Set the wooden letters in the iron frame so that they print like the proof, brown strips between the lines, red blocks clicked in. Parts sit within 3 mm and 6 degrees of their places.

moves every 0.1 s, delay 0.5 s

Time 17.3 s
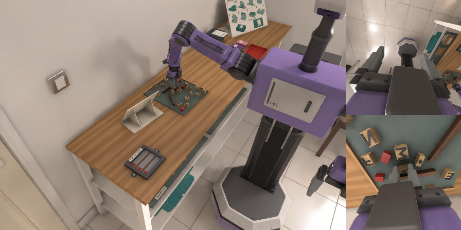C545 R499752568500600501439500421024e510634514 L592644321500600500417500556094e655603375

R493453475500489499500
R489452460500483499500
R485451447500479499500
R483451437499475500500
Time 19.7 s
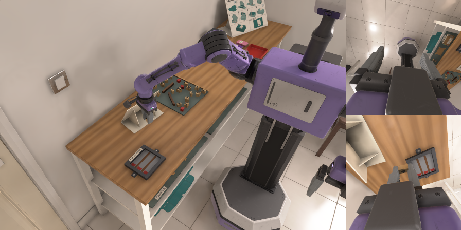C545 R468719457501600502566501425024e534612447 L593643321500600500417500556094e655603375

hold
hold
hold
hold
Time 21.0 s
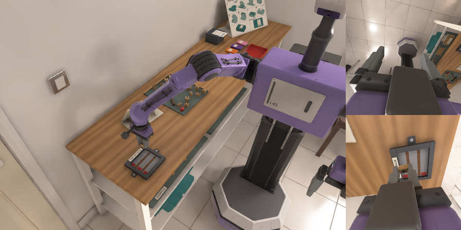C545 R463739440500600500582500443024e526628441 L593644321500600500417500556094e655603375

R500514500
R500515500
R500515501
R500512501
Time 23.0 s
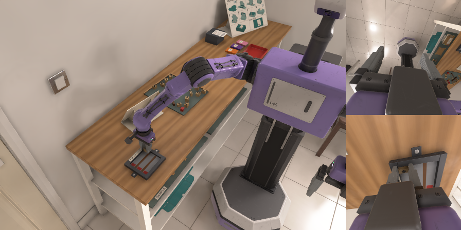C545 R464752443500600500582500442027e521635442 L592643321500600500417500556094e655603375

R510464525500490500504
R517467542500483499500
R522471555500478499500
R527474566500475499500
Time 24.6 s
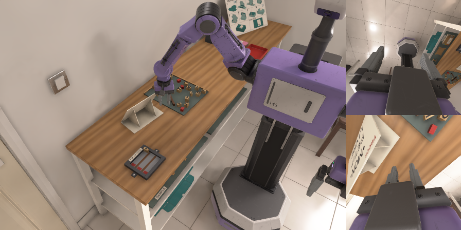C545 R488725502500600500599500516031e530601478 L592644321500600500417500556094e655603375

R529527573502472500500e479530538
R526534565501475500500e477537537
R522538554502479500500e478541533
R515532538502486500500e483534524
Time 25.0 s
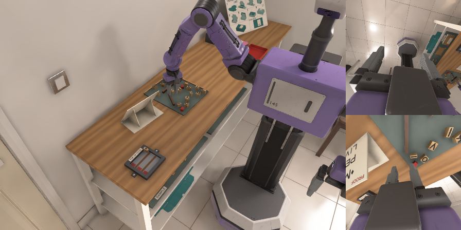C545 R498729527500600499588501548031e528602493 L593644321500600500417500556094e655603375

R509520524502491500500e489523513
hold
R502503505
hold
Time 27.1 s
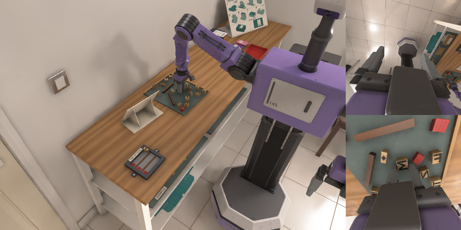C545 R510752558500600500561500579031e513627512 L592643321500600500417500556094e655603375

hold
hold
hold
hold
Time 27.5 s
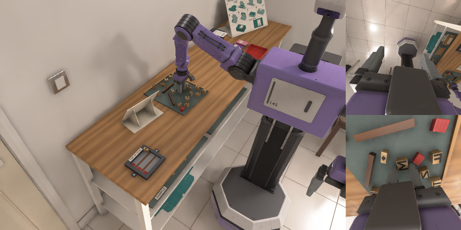C545 R510752558500600500561500579031e513627512 L592644321500600500417500556094e655603375

R500496500
R500490500e499496491
R500477499e499490482
R499467496500501500500e500484475
R496463488500505500500e503478470
R491464477499509500500e505477465
R484469462499514500500
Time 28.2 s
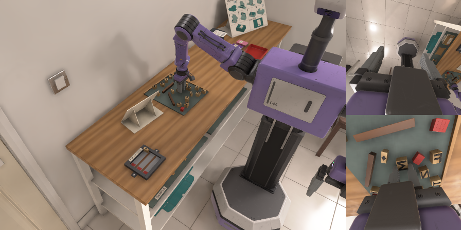C545 R510752558500600500561500579024e513627512 L592643321500600500417500556094e655603375

R479472448499519500500
R474475437500522500500
R472477431500525499500
R471479428500526500500
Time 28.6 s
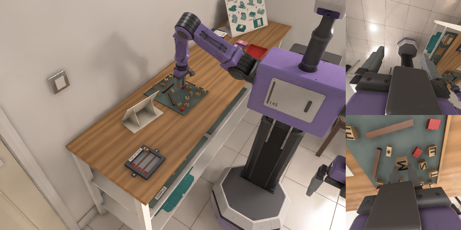C545 R509742556500600501563500577024e513622505 L592643321500600500417500556094e655603375

R470482427499526500500
R470486426499526500500
R469490426499526500500
R469494425499526500500
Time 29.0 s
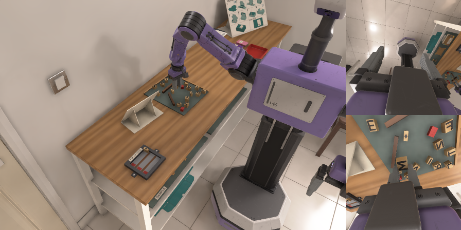C545 R502732539500600501579500562024e516614489 L592643321500600500417500556094e655603375

R468497424499526500500e519510453
R468500424499526500500e517514456
R468504424499526500500e514518460
R469508424499526501500e511520465
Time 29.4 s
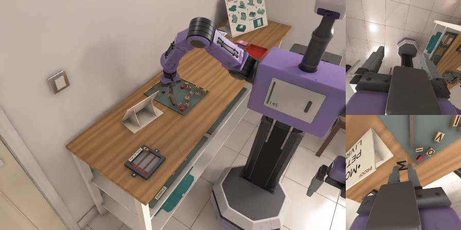C545 R492726515500600501594500535024e523610468 L593644321500600500417500556094e655603375

R468511425499526501500e508523469
R468515425499526501500e504527473
R469518426499526500500e501530476
R469522427499526500500e497534479
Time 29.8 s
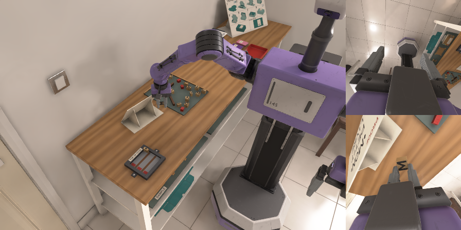C545 R482725490501600501600499506024e529613451 L592644321500600500417500556094e655603375

R470525430499525501500
R474532438499522501500
R478536449499519501500
R485530466499513501500
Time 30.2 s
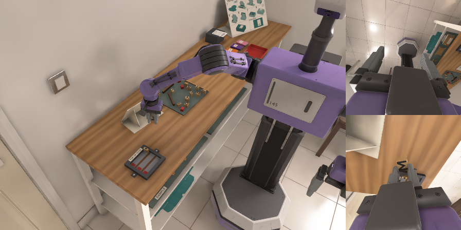C545 R472729465500600501597500476024e532621440 L593644321500600500417500556094e655603375

R490518480499508501500
R494507491
hold
hold
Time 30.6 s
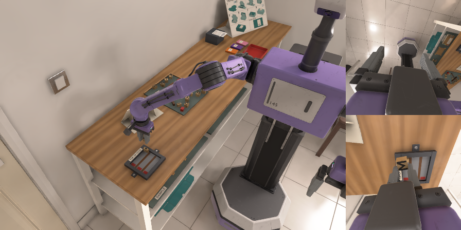C545 R463738442501600501587500450024e531633433 L592644321500600500417500556094e655603375

hold
hold
R499503500
R499506500
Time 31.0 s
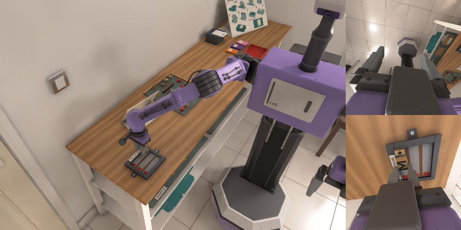C545 R460745435500600500582500442024e528641432 L592644321500600500417500556094e655603375

R500510500
R500513500
R500515500
R500515500
R500512500
R500508501
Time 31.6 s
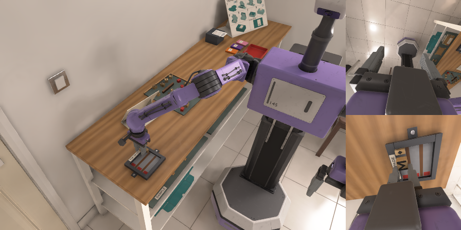C545 R459746435500600500582500442024e527642433 L592644321500600500417500556094e655603375

R500504502
R500502503e501505498
R500501503e502503498
Re501502499
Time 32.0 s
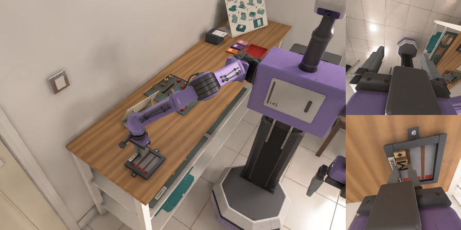C545 R459750435500600500582500442024e526645433 L592644321500600500417500556094e655603375

R500500502
hold
hold
hold
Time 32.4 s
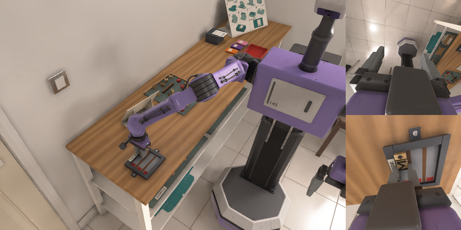C545 R459752436500600500582500442024e526646433 L592643321500600500417500556094e655603375

R500500500501500500510
R500500500501500500503
hold
R500499499
R500495499
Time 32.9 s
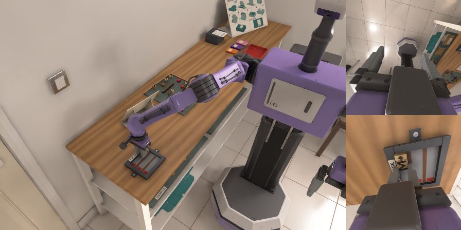C545 R459752436500600500582500442024e526647433 L593644321500600500417500556094e655603375

R500488500
R501476502
R503467506500498500500
R508468518500491500500
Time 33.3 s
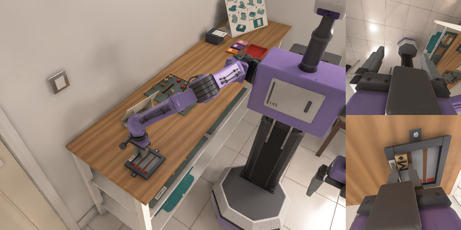C545 R459752436500600501582500442027e526647432 L592643321500600500417500556094e655603375

R514476532500483500504e507473504
R522488550500474500500e504473508
R529495564500467500500e499473514
R535499573500463500500e495472520
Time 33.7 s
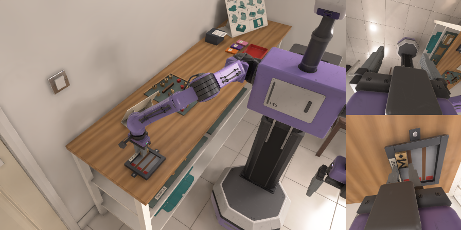C545 R459749436500600501582500442027e527644432 L592644321500600500417500556094e655603375

R539500576500460500500e492472525
R542501577500459500500e489474530
R545501576501458499500
R547501575501459499500
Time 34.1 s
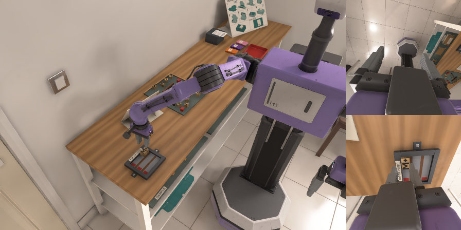C545 R463740445500600500590500456031e529635434 L593644321500600500417500556094e655603375

R548501573501459499500e484478545
R550501572500459499500e484481549
R552501571500458500500e485484553
R554501569501458500500
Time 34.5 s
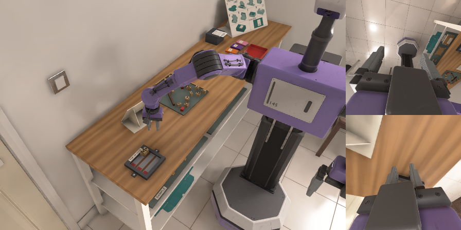C545 R475740470499600500600501499031e527625442 L592644321500600500417500556094e655603375

R554503567501459500500
R550510559501463499500
R543517550501469499500e485508554
R530516535501478499500
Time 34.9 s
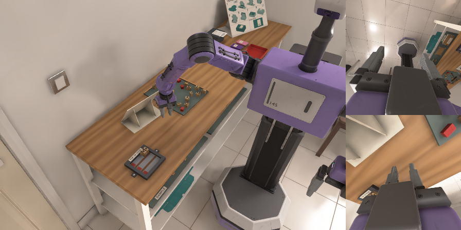C545 R491740495500600500590500545031e522617457 L592644321500600500417500556094e655603375

R518511522501486500500
R508504511
hold
hold
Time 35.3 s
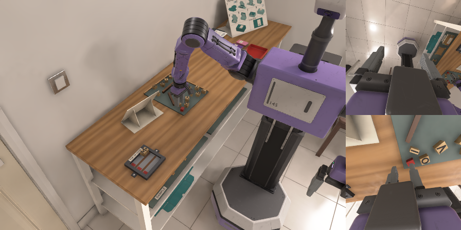C545 R508741517499600499560501580031e517613477 L593644321500600500417500556094e655603375

hold
hold
R500504500500499500500
R500509500500498500500
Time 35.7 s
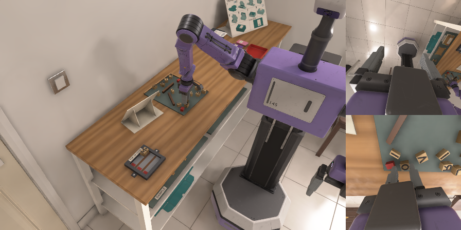C545 R516746526500600500542500591031e514616488 L592643321500600500417500556094e655603375

R500515500
R500518500
R500516500
R500511500
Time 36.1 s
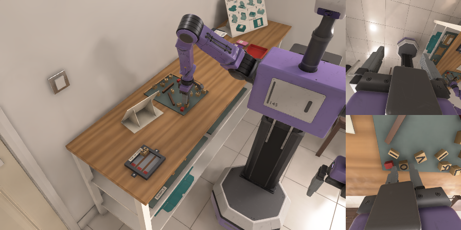C545 R517746527500600500542500591031e514616488 L593643321500600500417500556094e655603375

hold
R500502500
hold
hold
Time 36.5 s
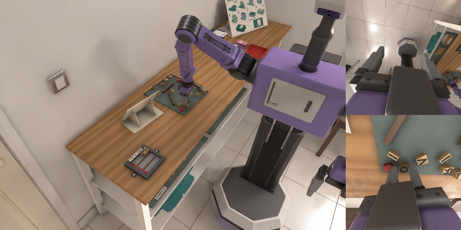C545 R517750527500600500540500591031e513619491 L593644321500600500417500556094e655603375

hold
R500500500500500500488
hold
hold
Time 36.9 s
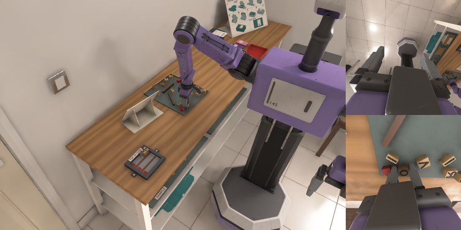C545 R516753527500600500540500591031e512621493 L592643321500600500417500556094e655603375

hold
hold
hold
R500495500
R500489500
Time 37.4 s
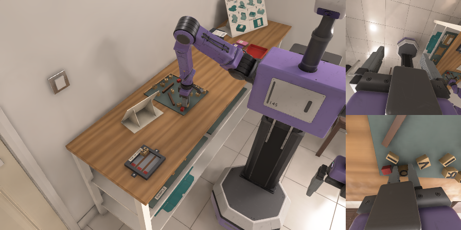C545 R516753527500600500540500591024e512621493 L592644321500600500417500556094e655603375

R499478499
R498469497500499500500
R491468489500495500500
R483475480500490500500
R470485465500484499500e511492458
R460494453500478499500e509499455
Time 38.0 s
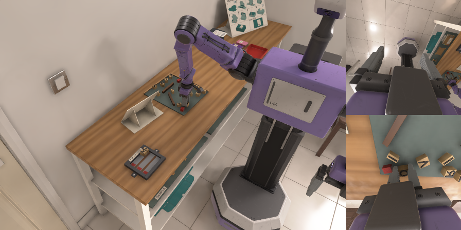C545 R516751527500600500540500591024e512620492 L592643321500600500417500556094e655603375

R453498443500474500500e509503453
R451500438500472500500e509505454
R452499435499472500500e510508456
R453500433499471500500e510510458
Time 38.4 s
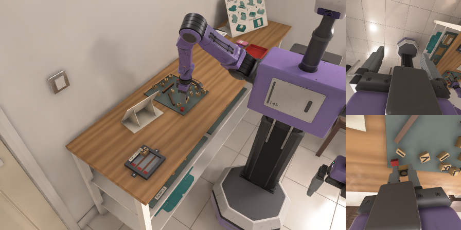C545 R513741523500600500534500594024e517613483 L593643321500600500417500556094e655603375

R454500432499471500500e511512461
R455500431499471501500e510514465
R457500430499471501500
R458499429499471500500
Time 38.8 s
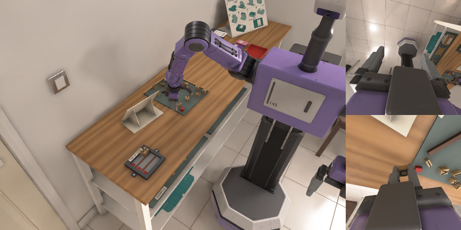C545 R497740504500600501505499600024e520614467 L592644321500600500417500556094e655603375

R460499428500471500500e506520474
R461499428500471500500e504522476
R464500428500472501500e502524479
R466502429499473501500e498526483
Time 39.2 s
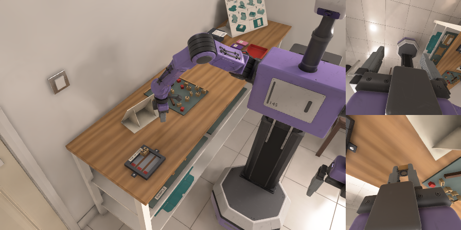C545 R482740481500600500472500596024e523618453 L592644321500600500417500556094e655603375

R471510436499476501500e495530486
R476516447499479500500
R484515464499486500500
R490510479499491500500
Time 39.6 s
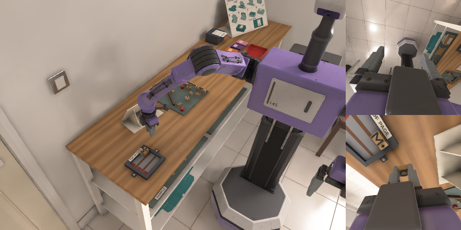C545 R468740457501600501441500581024e525624444 L592643321500600500417500556094e655603375

R495504491
hold
hold
R500499500
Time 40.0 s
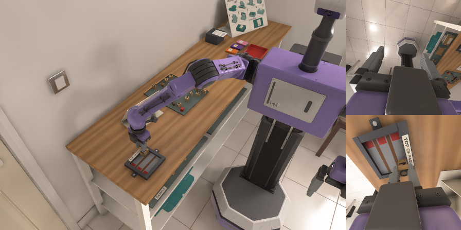C545 R459743436500600501421500562024e524634439 L592644321500600500417500556094e655603375

hold
hold
R500503501
R501506501
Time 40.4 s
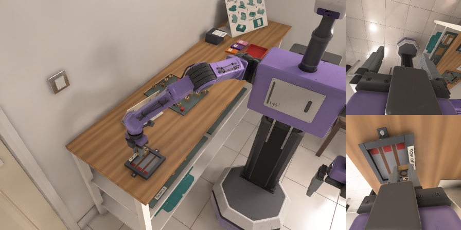C545 R457745433500600500418500558024e523638438 L592643321500600500417500556094e655603375

R501511501
R500514500500500501500
R500516500
R500515500
R500512501
R500508501
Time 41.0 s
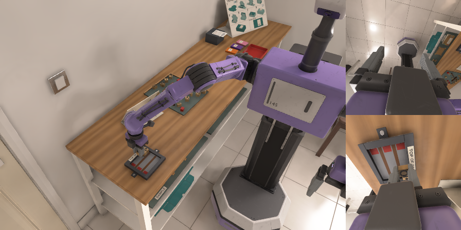C545 R457746433500600500418500558024e523638438 L593644321500600500417500556094e655603375

R500504502
R500502503
hold
hold
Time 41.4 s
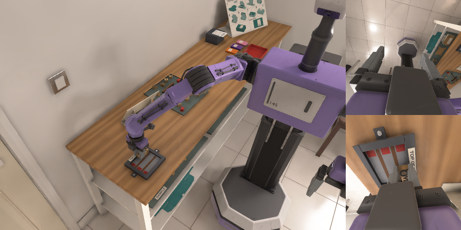C545 R457751433500600500418500558024e522642438 L592644321500600500417500556094e655603375

R500500502
hold
hold
hold
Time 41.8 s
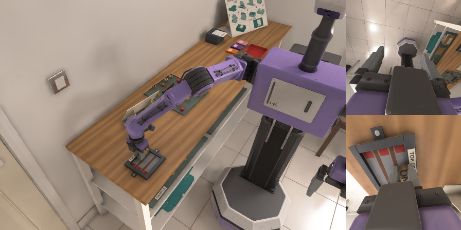C545 R457753433500600500418500558024e521643438 L592644321500600500417500556094e655603375

R500500501501500500510
R500500500501500500503
hold
hold
R500495499
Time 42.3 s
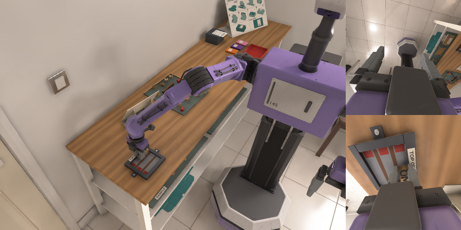C545 R457753433500600500418500558024e521643439 L593644321500600500417500556094e655603375

R501488500
R501476501500501500500
R503466505500504500500e510475500
R508465516500511500500e513471500
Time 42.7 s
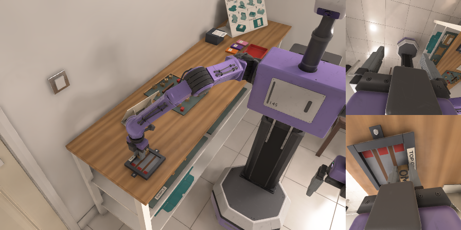C545 R457753434500600500418500558027e521643438 L592643321500600500417500556094e655603375

R515470529500519500504e514469502
R524478547500530500500e512468506
R530483561500539500500e511468510
R535487571500546499500e508470513
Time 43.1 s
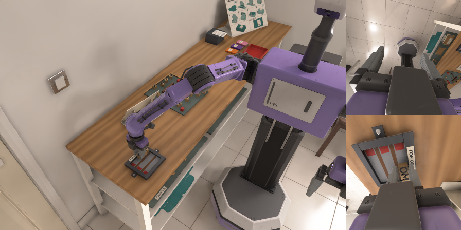C545 R457748434500600500419500558027e522640438 L592644321500600500417500556094e655603375

R537489575500549499500e505473516
R538491576500550499500e502477518
R539493577500550499500e498480521
R539495577500550500500e495484523
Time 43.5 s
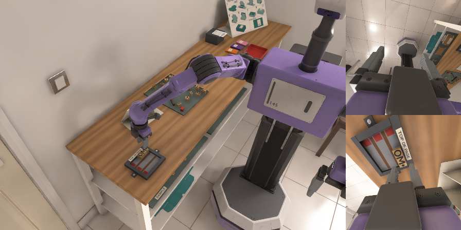C545 R463738444499600500435499576031e526630439 L593644321500600500417500556094e655603375

R539496577500550500500e491487526
R539498577500550499500e487491529
R539499577500550499500e483495533
R539501577501550499500e480499537
